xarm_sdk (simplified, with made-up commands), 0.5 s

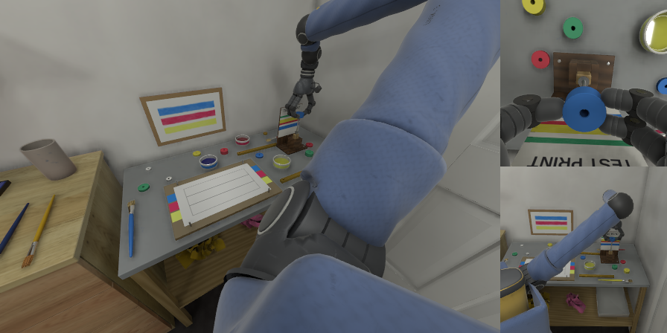R 246 -939 193, 1 0 -100, 56 83 1, 34, tips 0 -30 159, 15 26 160, -15 26 160. Base. Head -63 37. Camera 90 -86 504, 36 -71 -61, -89 -46 0
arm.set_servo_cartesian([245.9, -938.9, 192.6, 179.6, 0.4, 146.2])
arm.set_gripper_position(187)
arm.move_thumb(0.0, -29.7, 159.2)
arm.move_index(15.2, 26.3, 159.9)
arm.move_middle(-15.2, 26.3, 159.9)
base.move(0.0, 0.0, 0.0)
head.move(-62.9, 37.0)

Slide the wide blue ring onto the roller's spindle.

arm.set_servo_cartesian([245.2, -939.8, 147.6, 179.6, 0.4, 146.2])
arm.set_gripper_position(104)
arm.move_thumb(0.0, -25.1, 157.9)
arm.move_index(15.2, 21.7, 158.1)
arm.move_middle(-15.2, 21.7, 158.0)
